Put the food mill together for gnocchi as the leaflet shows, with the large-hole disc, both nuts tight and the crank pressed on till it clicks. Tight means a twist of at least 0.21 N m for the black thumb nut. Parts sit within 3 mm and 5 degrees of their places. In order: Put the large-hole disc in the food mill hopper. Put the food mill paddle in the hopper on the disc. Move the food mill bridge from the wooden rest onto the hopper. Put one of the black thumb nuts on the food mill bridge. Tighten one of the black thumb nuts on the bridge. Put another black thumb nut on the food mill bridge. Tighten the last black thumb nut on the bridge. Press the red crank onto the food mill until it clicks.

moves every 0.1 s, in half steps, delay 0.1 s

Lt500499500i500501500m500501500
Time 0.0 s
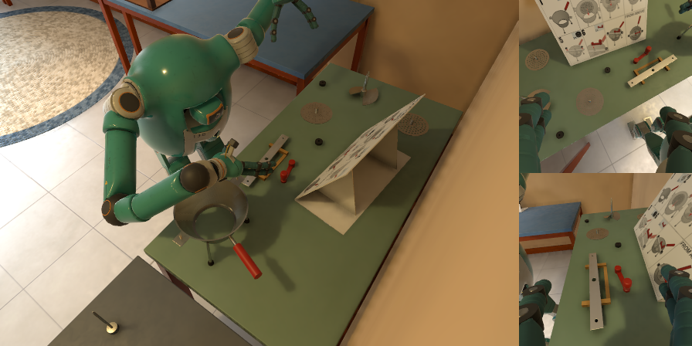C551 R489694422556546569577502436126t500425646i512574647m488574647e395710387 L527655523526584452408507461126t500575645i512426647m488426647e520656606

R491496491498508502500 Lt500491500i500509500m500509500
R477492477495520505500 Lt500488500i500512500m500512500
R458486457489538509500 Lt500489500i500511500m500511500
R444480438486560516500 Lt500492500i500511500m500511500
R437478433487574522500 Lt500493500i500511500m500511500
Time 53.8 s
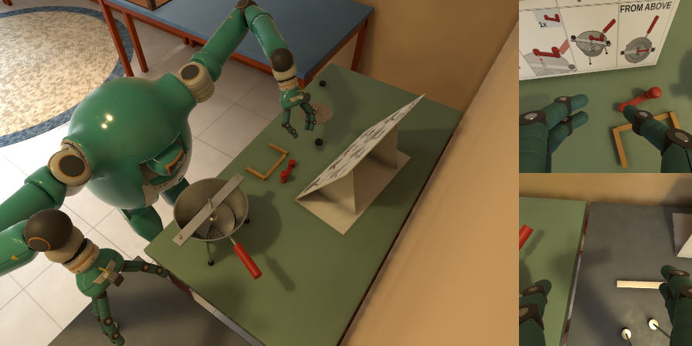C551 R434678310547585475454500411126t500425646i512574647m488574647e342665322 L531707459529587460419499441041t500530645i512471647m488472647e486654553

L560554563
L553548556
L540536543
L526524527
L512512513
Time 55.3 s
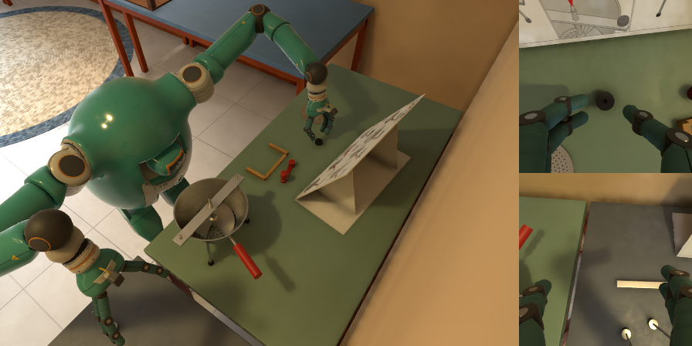C551 R434678310547585475454500411126t500425646i512574647m488574647e342665322 L549730476509599487420500440041t500530645i512471647m488472647e498655544

L503532494520500514500
L500528498511500507500
L500522500t500496500i500504500m500504500
L500514500t500495500i500505500m500505500
Lt500495500i500505500m500505500
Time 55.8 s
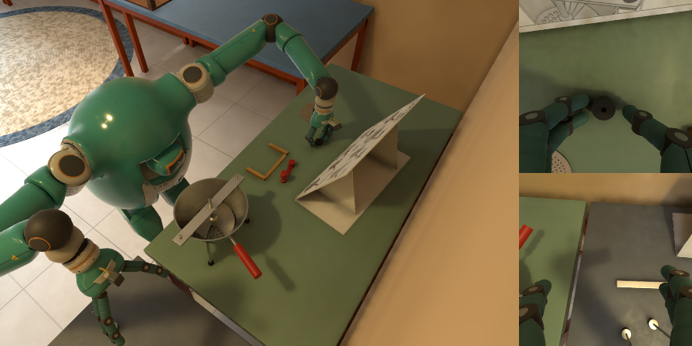C551 R434678310547585475454500411126t500425646i512574647m488574647e342665322 L549737475500600501420500440040t500529645i512472647m488472647e508658534

Lt500495500i500505500m500505500
Lt500495500i500505500m500505500
Lt500495500i500505500m500505500
Lt500495500i500505500m500505500
Lt500495500i500505500m500505500
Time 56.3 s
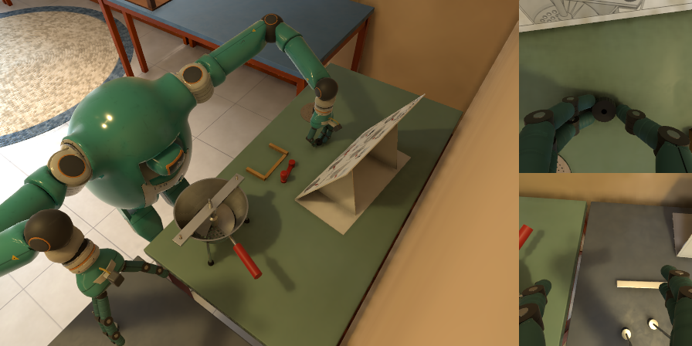C551 R434678310547585475454500411126t500425646i512574647m488574647e342665322 L549737475500600501420500440024t500521645i512480647m488480647e508658534

Lt500501500i500500499m500505500
Lt500496499i500503499m500502499
Lt500488495i500509497m500507497
Lt500481492i500513495m500511495
Lt500486494i500511496m500509496
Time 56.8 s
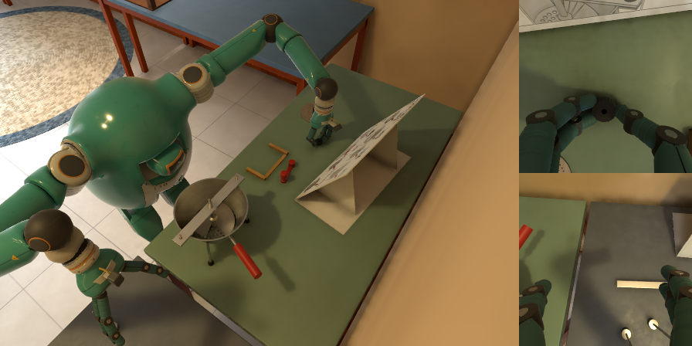C551 R434678310547585475454500411126t500425646i512574647m488574647e342665322 L549737475500600501420500440019t500518645i512481646m488484646e508658534

Li500512496m500509497
Lt500487495
Lt500486495m500510497
hold
L500496498500498500500t500485494i500513496m500511496
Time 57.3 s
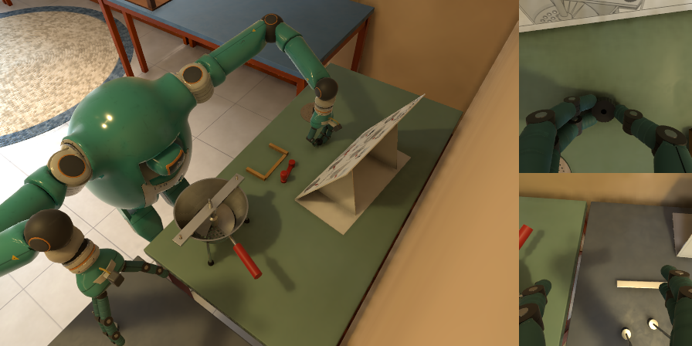C551 R434678310547585475454500411126t500425646i512574647m488574647e342665322 L549737475500600501420500440018t500518645i512482646m488484646e508658534

L495482495500496500500
L486464488500490500500
L471448473500472500500t500484493i500514495
L457436459500454500500m500512496
L447430450500438500500
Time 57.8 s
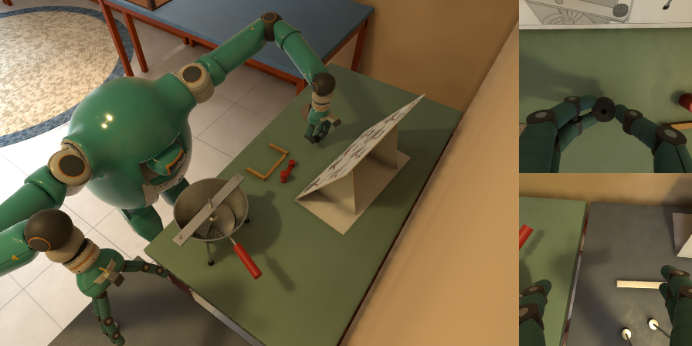C551 R434678310547585475454500411126t500425646i512574647m488574647e342665322 L545728471500600500430500429018t500517645i512482646m488484646e507657535

L443428445500428500500t500483493i500515495m500513495
L443430447500422502500t500482492i500516494
L443432447500418502500e514486470
L445438446500416502500e514478466
L445442448500416502500e515480462
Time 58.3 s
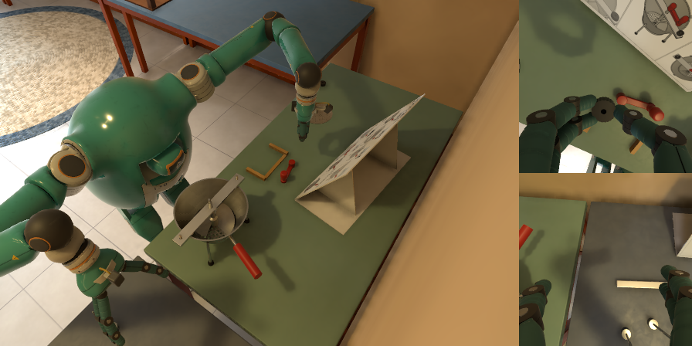C551 R434678310547585475454500411126t500425646i512574647m488574647e342665322 L530710457500600500491500400017t500517645i512482646m488484646e510654530

L445448448500416500500
L443454447500416500500
L441456443500416502500
L440462441500416502500
L438468439500416500500
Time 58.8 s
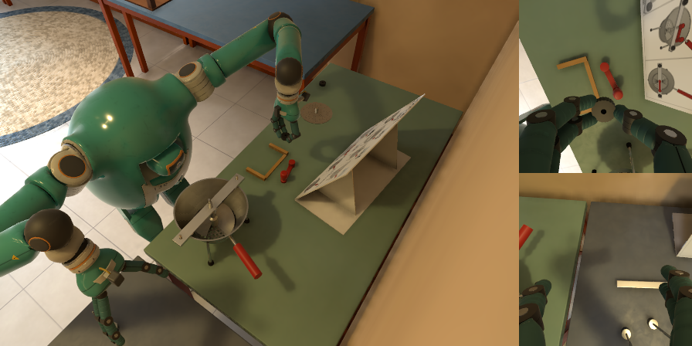C551 R434678310547585475454500411126t500425646i512574647m488574647e343666322 L515696442500600500563500423017t500517645i512482646m488484646e514649518

L436474437500416500500e508468437
L431478434500416502500e503462429
L429482432498416502500
L425488429500418502500
L424492427500422500500
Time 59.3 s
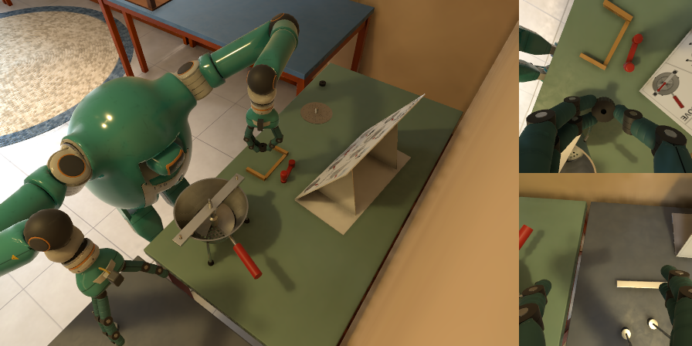C551 R434678310547585475454500411126t500425646i512574647m488574647e342665322 L499690426500600500598500481017t500517645i512482646m488484646e516640499

L427496428500430500500
L434498438498442500500e477468426
L452500456498460502500e479476446
L470498471498476502500
L486498486
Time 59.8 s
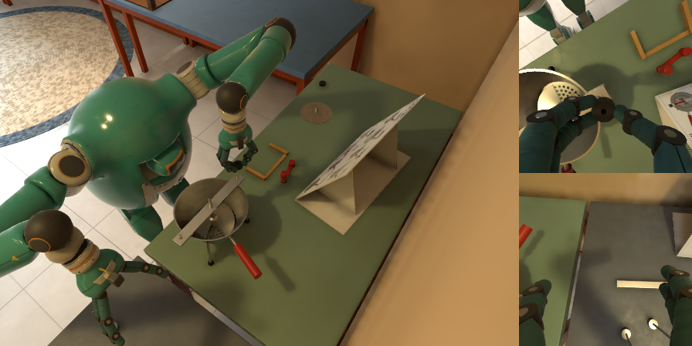C551 R434678310546585475454500411126t500425646i512574647m488574647e343665322 L481690409500600501593499537017t500517645i512482646m488484646e512632478

L495502495500496500500
hold
L500500500
L500502502
L504514500
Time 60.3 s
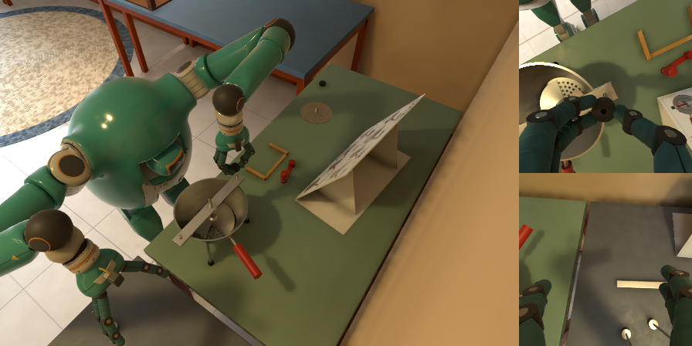C551 R434678310547585475454500411126t500425646i512574647m488574647e342665322 L479689407500600500591500542017t500517645i512482646m488484646e511631475

L506526499
L504530500
L502526500
hold
L500504500
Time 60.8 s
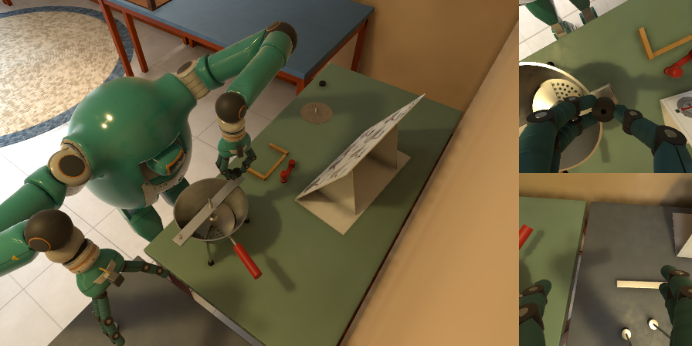C551 R434678310547585475454500411126t500425646i512574647m488574647e342665322 L480695407500600500591500542017t500517645i512482646m488484646e512634475

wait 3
L500502498
L500506498
L500508500
L500506500
L500506500
